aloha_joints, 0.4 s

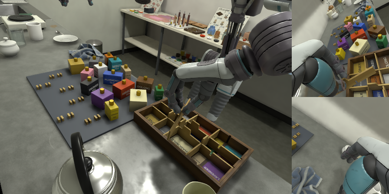R joints 19 68 12 109 66 -79 13, 591 -572 1163, 0 0 -100, 100 0 0, 119, tips 21 -14 152, 30 130 154, 6 130 155. L joints 87 62 -86 98 111 -49 -45, 675 260 1046, 5 -9 -100, -37 92 -10, 0, tips 21 -47 153, 34 -67 154, 9 -68 154. Torso joints 554. Base. Camera 1030 478 1339, -57 -59 -56, -76 64 10
[1.525, 1.090, -1.504, 1.708, 1.938, -0.849, -0.781, 0.00, 0.021, -0.047, 0.153, 0.034, -0.067, 0.154, 0.009, -0.068, 0.154, 0.325, 1.191, 0.210, 1.894, 1.148, -1.387, 0.228, 1.00, 0.021, -0.014, 0.152, 0.030, 0.130, 0.154, 0.006, 0.130, 0.155, 0.554, 0.000, 0.000, 0.000]

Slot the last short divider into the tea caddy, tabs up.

[1.476, 1.148, -1.447, 1.601, 2.154, -1.121, -1.252, 0.00, 0.022, -0.055, 0.150, 0.033, -0.064, 0.153, 0.008, -0.065, 0.153, 0.326, 1.191, 0.207, 1.894, 1.147, -1.387, 0.229, 1.00, 0.021, -0.014, 0.152, 0.030, 0.130, 0.154, 0.006, 0.130, 0.155, 0.554, 0.000, 0.000, 0.000]
